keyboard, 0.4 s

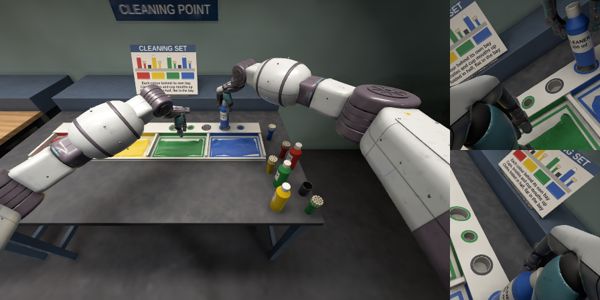R -2 467 759, 0 100 0, -57 0 82, 42, tips 21 27 153, 30 89 154, 6 89 154. L -211 499 616, 0 100 0, 1 0 -100, 19, tips 21 -38 154, 30 -78 155, 6 -78 155. Base. Head 0 46. Camera 634, 0 72 70, 100 0 0

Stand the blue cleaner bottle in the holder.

R> d1 f12 w7 x15
